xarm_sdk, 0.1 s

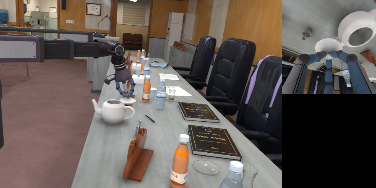R 432 -616 189, 18 -30 -94, 98 6 17, 15, tips 0 -16 146, 13 7 146, -14 8 146. Camera -800 -568 547, 96 -9 -27, -7 -99 9
arm.set_servo_cartesian([432.5, -615.8, 188.7, 169.5, 17.8, 90.4])
arm.set_gripper_position(92)
arm.move_thumb(0.0, -16.2, 145.8)
arm.move_index(13.2, 7.1, 146.0)
arm.move_middle(-13.9, 7.6, 146.2)

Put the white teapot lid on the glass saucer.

arm.set_servo_cartesian([376.5, -663.3, 188.6, 169.9, 17.3, 85.0])
arm.set_gripper_position(4)
arm.move_thumb(0.0, -8.5, 142.3)
arm.move_index(2.6, 2.2, 140.3)
arm.move_middle(-4.1, 1.1, 141.3)
